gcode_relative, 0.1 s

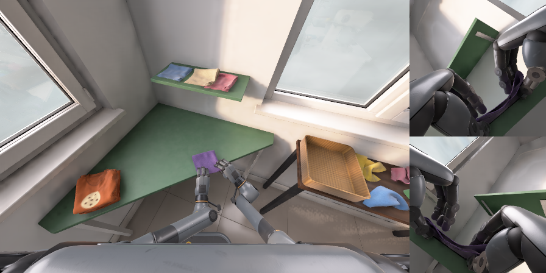R 498 -72 799, 64 60 -47, 35 32 88, 5, tips 17 33 123, 24 54 125, 6 54 124, -13 55 121. L 464 2 800, 88 5 -48, -48 6 -88, 12, tips 17 -29 123, 24 -57 125, 6 -58 125, -14 -58 121. Base. Head 0 50. Camera 127 0 1521, 64 0 -77, 0 -100 0

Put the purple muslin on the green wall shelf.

T1 G91 G1 X-0.5 Y-0.2 Z-0.2 A0.0 B0.0 C0.0 S0.0
T1 M100 (thumb) 0.0 1.6 0.2
T1 M100 (index) -0.2 -1.8 -0.6
T1 M100 (middle) 0.0 -1.3 -0.2
T1 M100 (ring) 0.2 -1.9 0.4
T2 G91 G1 X-0.6 Y0.1 Z-0.7 A0.0 B0.0 C0.0 S3.5
T2 M100 (thumb) -0.5 -1.7 0.0
T2 M100 (index) -0.2 1.8 0.4
T2 M100 (middle) 0.0 1.5 0.0
T2 M100 (ring) 0.6 2.0 0.0
